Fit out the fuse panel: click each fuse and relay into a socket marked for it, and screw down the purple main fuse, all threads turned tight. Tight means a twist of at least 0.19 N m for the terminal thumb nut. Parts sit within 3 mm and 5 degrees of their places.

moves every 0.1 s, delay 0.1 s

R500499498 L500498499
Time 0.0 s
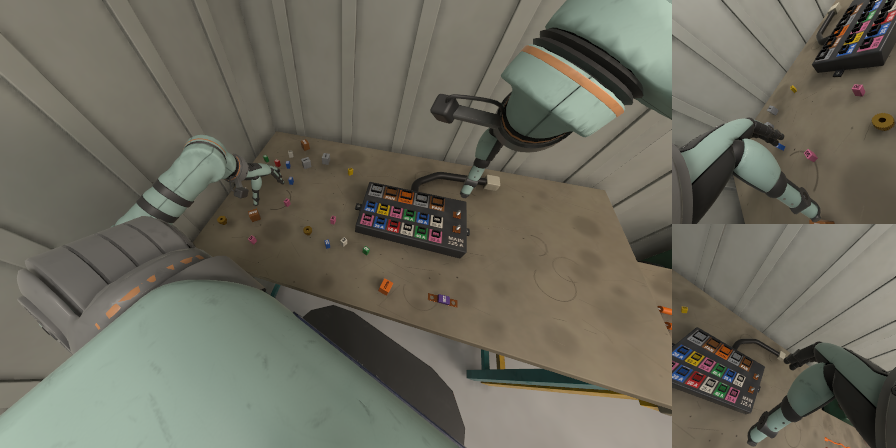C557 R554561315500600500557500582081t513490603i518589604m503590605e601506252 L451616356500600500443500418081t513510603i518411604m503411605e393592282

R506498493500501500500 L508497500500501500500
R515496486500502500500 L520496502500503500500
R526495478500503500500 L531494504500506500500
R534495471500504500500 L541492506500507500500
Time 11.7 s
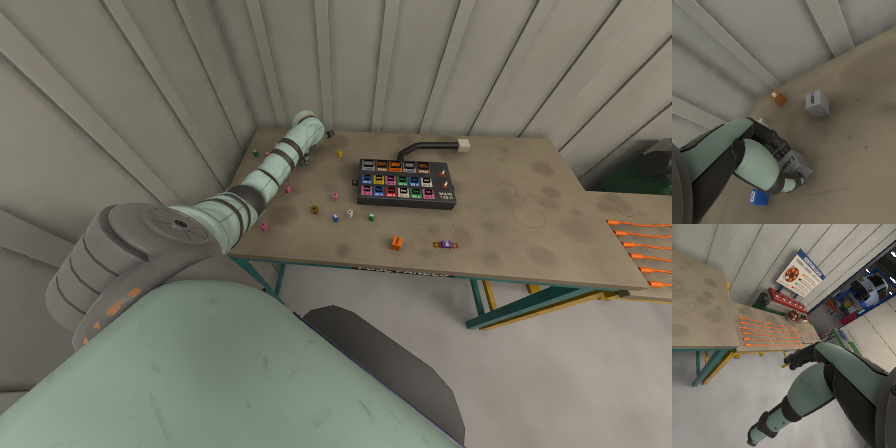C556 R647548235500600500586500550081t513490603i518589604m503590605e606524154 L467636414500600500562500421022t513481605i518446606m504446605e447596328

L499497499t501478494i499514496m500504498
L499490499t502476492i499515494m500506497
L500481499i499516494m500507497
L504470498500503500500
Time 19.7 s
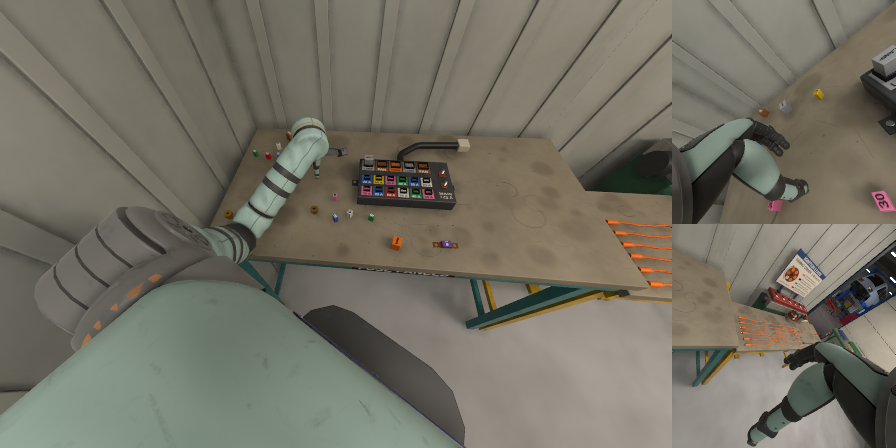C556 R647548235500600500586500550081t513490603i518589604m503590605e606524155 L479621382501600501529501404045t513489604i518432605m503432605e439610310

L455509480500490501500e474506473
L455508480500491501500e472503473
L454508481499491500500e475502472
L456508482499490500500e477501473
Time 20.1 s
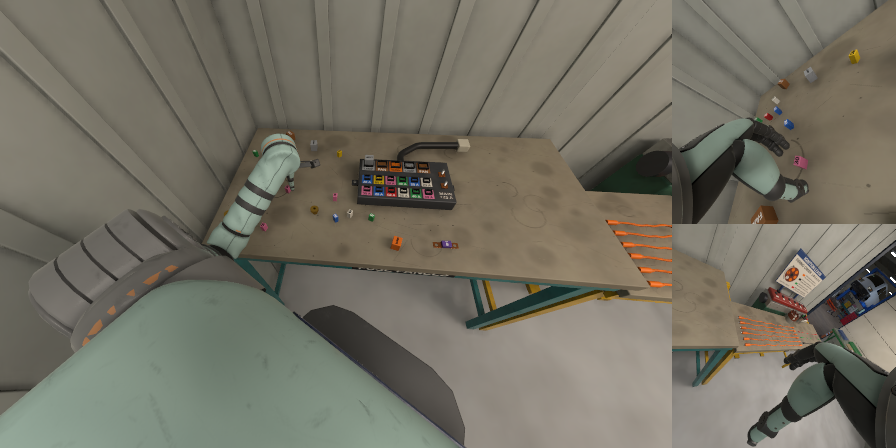C556 R647549236500600500586500550081t513490603i518589604m503590605e606524155 L459625373500600501542501409045t513489604i518432605m503432605e428613298

L461507483500491501500
L466506485500493501500
L473504489499494500500
L481502492499496500500
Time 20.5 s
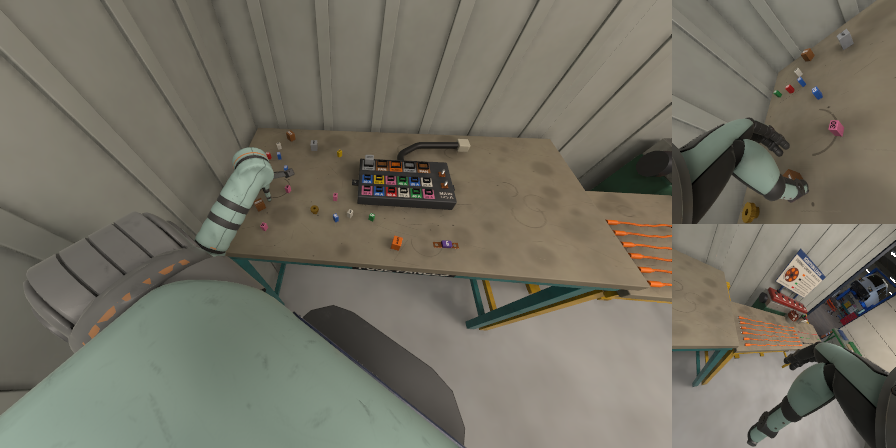C556 R647548236500600500586500550081t513490603i518589604m503590605e606524155 L442628366500600501554500416045t513489604i518432605m503432605e418613287

L490501496500498501500
L497500499
hold
hold
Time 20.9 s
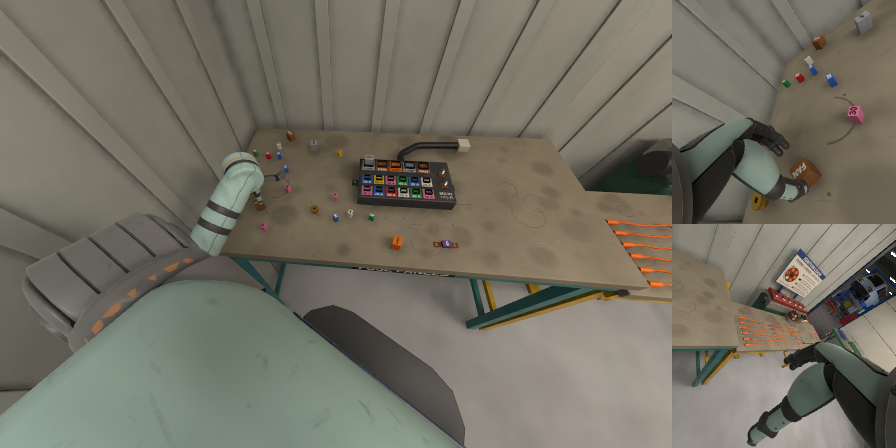C556 R647548236500600500586500550081t513490603i518589604m503590605e606524155 L436629364500600500557500418045t513489604i518432605m503432605e416612283

hold
hold
L500499500
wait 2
L499507498500499499500t500497500i500503500m500503500
L499514496t500495500i500505500m500505500
L499514497500499500500t500495500i500505500m500505500
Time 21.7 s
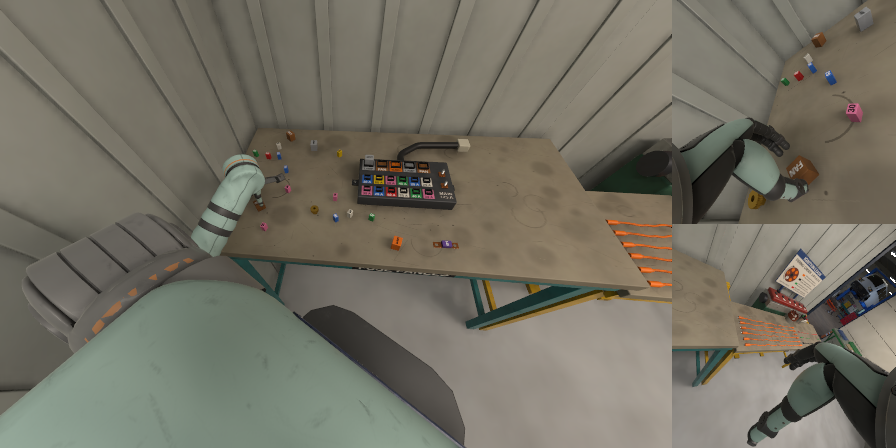C556 R647548236500600500586500550081t513490603i518589604m503590605e606524155 L436632363500600500558500418042t513488604i518433605m503433605e416613283

L499510499t500496500i500505500m500505500
L499505500t500496500i500505500m500505500
Lt500496500i500505500m500505500
Lt500496500i500505500m500505500
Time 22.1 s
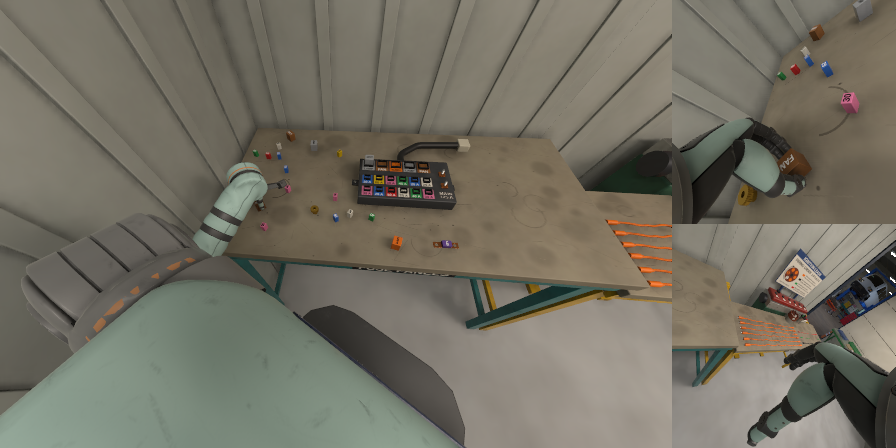C556 R647548236500600500586500550081t513490603i518589604m503590605e606524155 L436636363500600500558500419031t513483604i518440605m503440605e415613281

Lt500496500i500505500m500505500
Lt500496500i500505500m500505500
Lt500496500i500505500m500505500
Lt499500500i500501500m500501500
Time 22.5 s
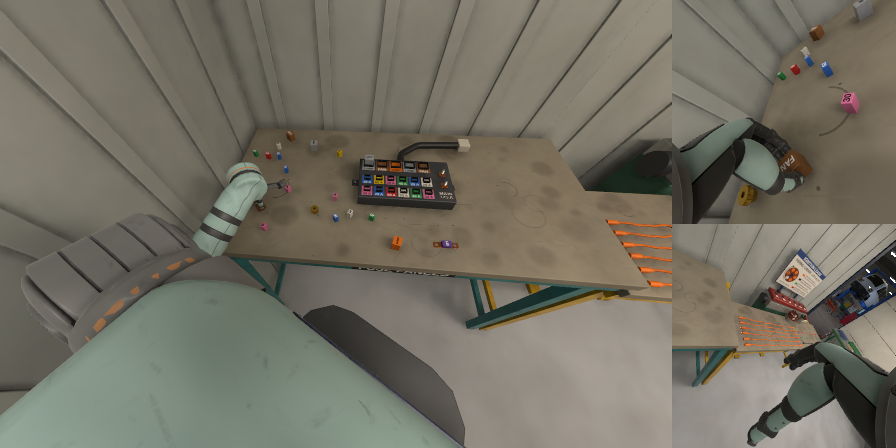C556 R647548236500600500586500550081t513490603i518589604m503590605e606524155 L436636363500600500558500419022t513480605i518445605m503445606e415613281

Lt500492498i500504499m500502499
Lt501483495i499509497m500504498
L500497500t502477493i499513495m501507497
L500490500t502479493e499499503
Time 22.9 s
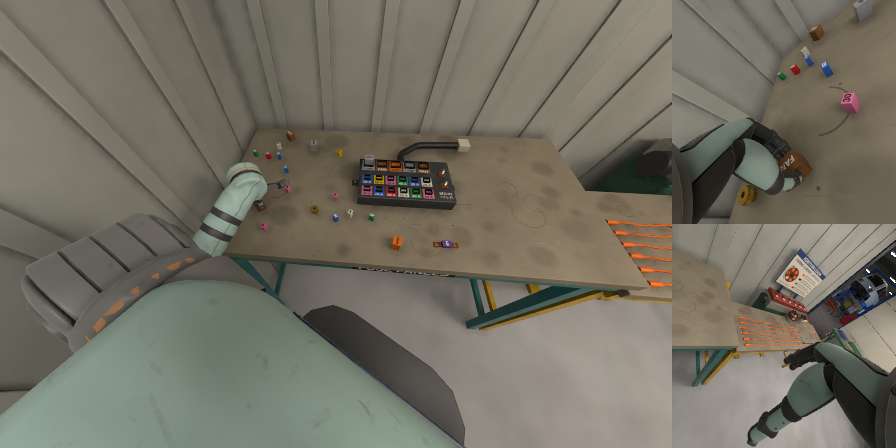C556 R647548236500600500586500550081t513490603i518589604m503590605e606524155 L436636363500600500558500419019t513478604i518446605m503446605e415613281

L500481500t502479493i500514495m501509497e502499506
L504471501500502500500e509502512
L511465504500504500500e515504519
L526472510500507500500e522505526
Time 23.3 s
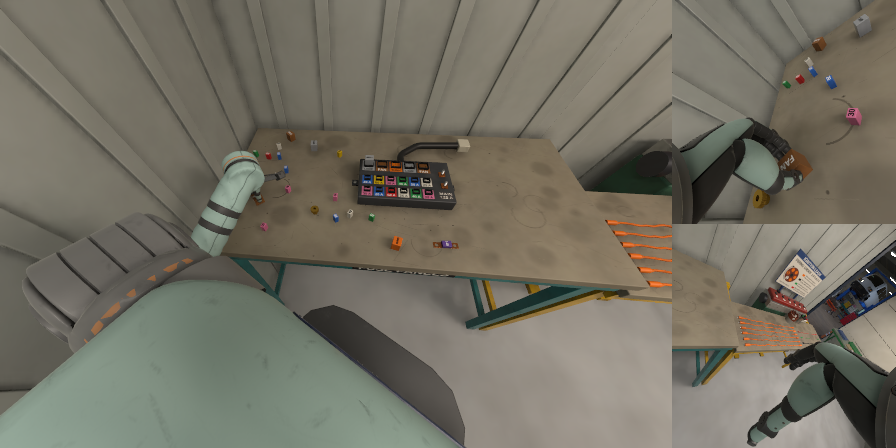C556 R647548236500600500586500550081t513490603i518589604m503590605e607524155 L438626363500600500556500417019t513477604i519447605m504446606e417613284

L540482515500509500500e528504530
L546489517500509500500e529501530
L548493518500509500500e527498529
L548494517500510500500e526496527
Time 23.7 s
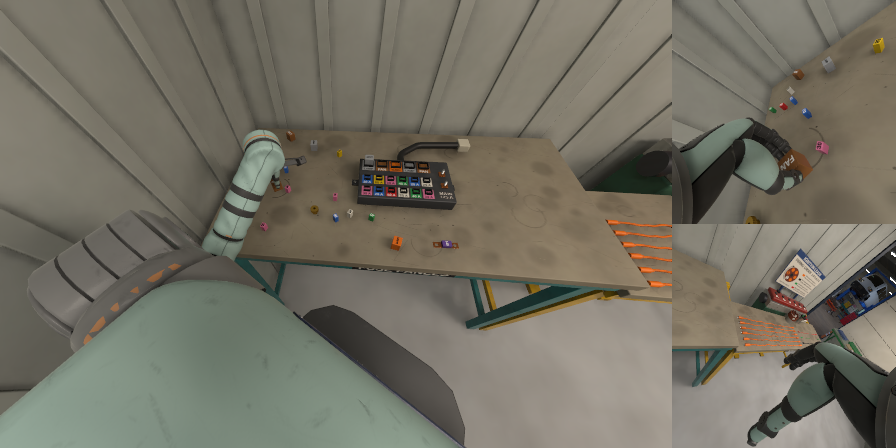C556 R647548236500600500586500550081t513490603i518589604m503590605e606524155 L456619370500600500545500411019t513477604i519447605m504446606e428614296

L548494517500510500500e525495526
L547494517500509499500e524492526
L547494517500510499500
L548494517500510499500
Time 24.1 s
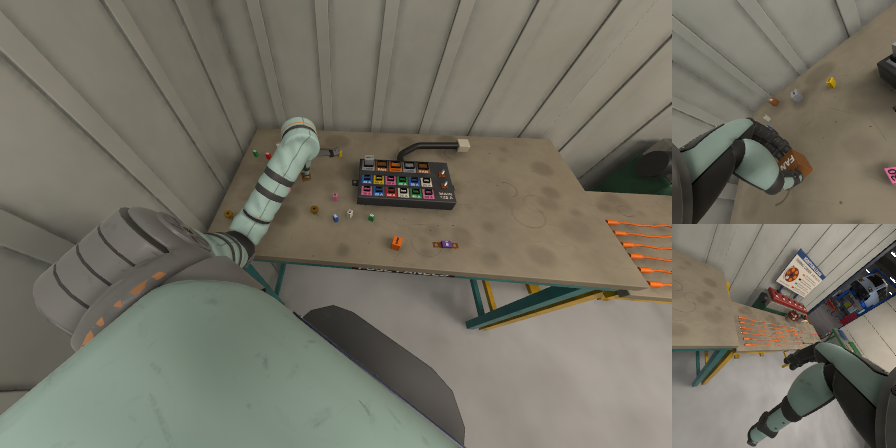C556 R647549236500600500586500550081t513490603i518589604m503590605e606524155 L477617378499600499532500405019t513477604i519447605m504446606e440612308

L548494517501509499500
L547495517501510499500t503479493i498514495
L547496517500510499500e521482524
L547497517500510499500
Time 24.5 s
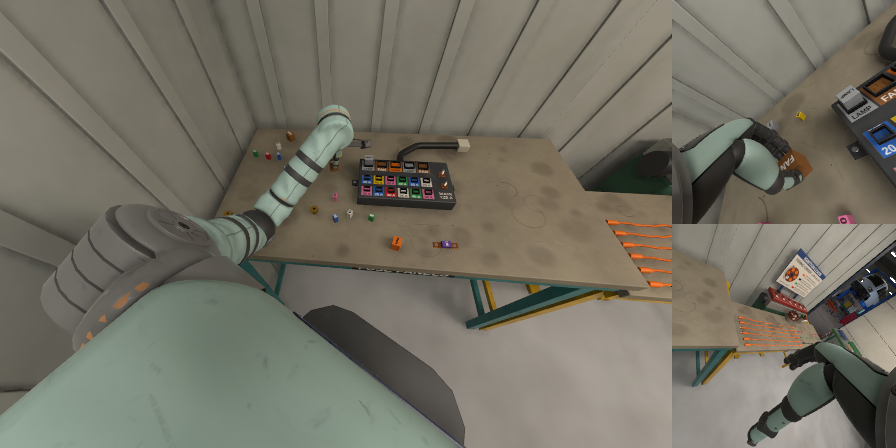C556 R647549236500600500586500550081t513490603i518589604m503590605e606524155 L499615386499600499517500401018t513477604i518447605m504446606e451606319

L547498518501510499500
L547499517501509498500
L546499517500509498500
L542500516500509499500
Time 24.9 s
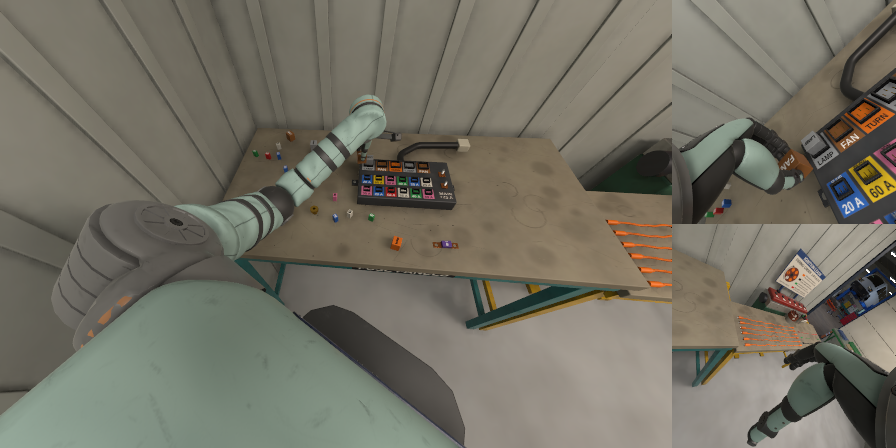C556 R647548235500600500586500550081t513490603i518589604m503590605e606524154 L521615394499600500503500400018t514478604i517446605m504447605e463597328

L536502513501508499500
L527506510501506499500
L517508507500504499500
L507505503
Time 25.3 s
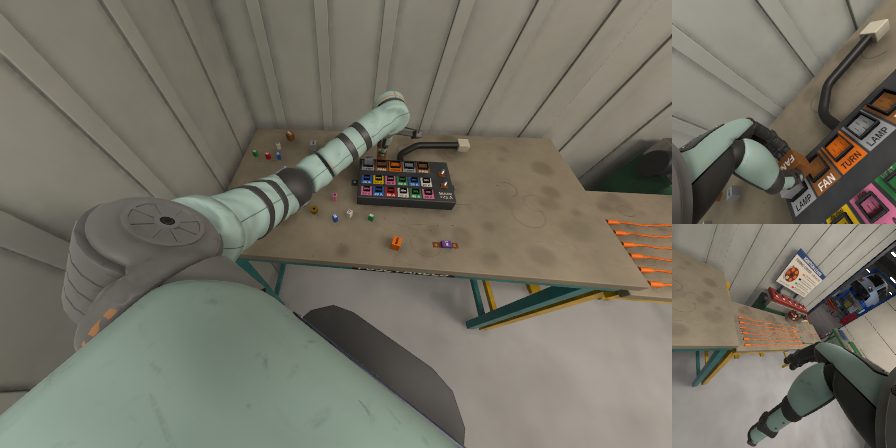C556 R647549235500600500586500550081t513490603i518589604m503590605e606524154 L536617399499600500492500400018t514478604i517446605m504447605e474588332

L501501500
L499499500501501499500
hold
L498499499500500499500
